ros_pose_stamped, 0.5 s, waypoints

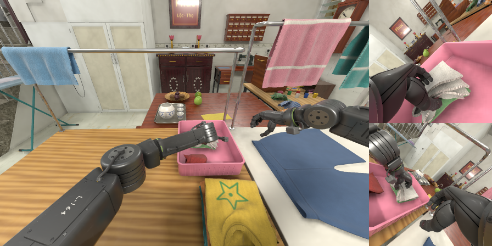R 582 -293 975, 27 14 -95, 84 44 31, 36, tips 13 15 105, 18 63 105, 3 63 105, -11 64 102, -23 65 91. L 689 -108 845, 29 -2 -96, -96 6 -29, 44, tips 13 -11 104, 18 -67 105, 3 -68 105, -11 -68 102, -23 -70 92. Base. Head 0 32. Camera 144 -2 1282, 85 0 -53, 0 -100 0
right_pose: {position: {x: 0.5821, y: -0.2933, z: 0.9750}, orientation: {x: 0.511, y: 0.845, z: 0.133, w: 0.082}}
right_gripper: {position: 0.0355}
right_thumb: {thumb_x: 0.0127, thumb_y: 0.0149, thumb_z: 0.1047}
right_index: {index_x: 0.0176, index_y: 0.0627, index_z: 0.1050}
right_middle: {middle_x: 0.0029, middle_y: 0.0632, middle_z: 0.1054}
right_ring: {ring_x: -0.0105, ring_y: 0.0637, ring_z: 0.1020}
right_little: {little_x: -0.0230, little_y: 0.0654, little_z: 0.0915}
left_pose: {position: {x: 0.6892, y: -0.1077, z: 0.8449}, orientation: {x: -0.678, y: 0.720, z: -0.108, w: 0.099}}
left_gripper: {position: 0.0441}
left_thumb: {thumb_x: 0.0127, thumb_y: -0.0110, thumb_z: 0.1043}
left_index: {index_x: 0.0177, index_y: -0.0674, index_z: 0.1051}
left_middle: {middle_x: 0.0035, middle_y: -0.0680, middle_z: 0.1050}
left_ring: {ring_x: -0.0108, ring_y: -0.0681, ring_z: 0.1022}
left_little: {little_x: -0.0229, little_y: -0.0697, little_z: 0.0915}
base: {forward: 0.0000, left: 0.0000, turn_left: 0.000}
head: {pan: 0.001, tilt: 0.557}

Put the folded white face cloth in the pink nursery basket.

right_gripper: {position: 0.0353}
right_thumb: {thumb_x: 0.0127, thumb_y: 0.0150, thumb_z: 0.1049}
right_index: {index_x: 0.0177, index_y: 0.0632, index_z: 0.1052}
right_ring: {ring_x: -0.0105, ring_y: 0.0638, ring_z: 0.1020}
right_little: {little_x: -0.0227, little_y: 0.0651, little_z: 0.0913}
left_pose: {position: {x: 0.6679, y: -0.1043, z: 0.8601}, orientation: {x: -0.680, y: 0.727, z: -0.073, w: 0.062}}
left_gripper: {position: 0.0443}
left_thumb: {thumb_x: 0.0126, thumb_y: -0.0111, thumb_z: 0.1044}
left_index: {index_x: 0.0178, index_y: -0.0681, index_z: 0.1052}
left_middle: {middle_x: 0.0035, middle_y: -0.0684, middle_z: 0.1053}
left_ring: {ring_x: -0.0108, ring_y: -0.0682, ring_z: 0.1022}
left_little: {little_x: -0.0235, little_y: -0.0699, little_z: 0.0921}
head: {pan: 0.001, tilt: 0.559}
